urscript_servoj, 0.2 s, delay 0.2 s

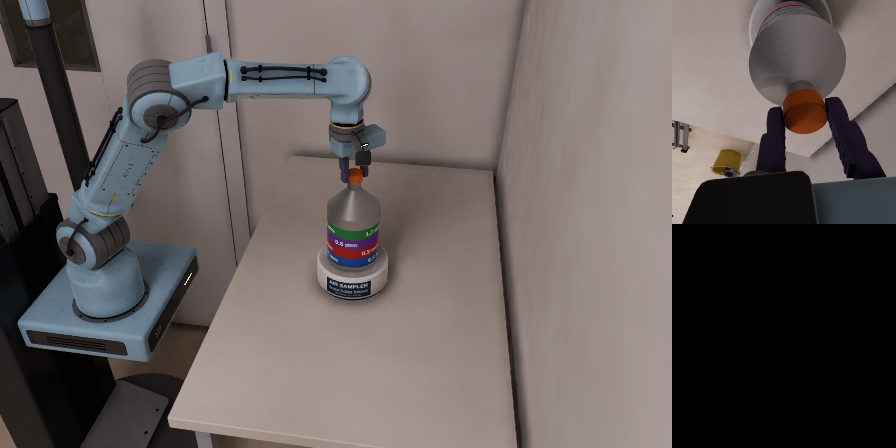R joints 16 30 44 77 -50 97 -133, 581 99 273, 1 0 -100, 77 64 1, 33. Torso joints 424. Base. Camera 736 -932 890, -14 81 -58, 99 17 0
servoj([0.2821, 0.5149, 0.7687, 1.3360, -0.8778, 1.7005, -2.3130])
rq_move(138)
set_torso([0.424])
set_base([0.000, 0.000, 0.0000])

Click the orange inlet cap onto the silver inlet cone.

servoj([0.2720, 0.5167, 0.7611, 1.3167, -0.8906, 1.7361, -2.3349])
rq_move(253)
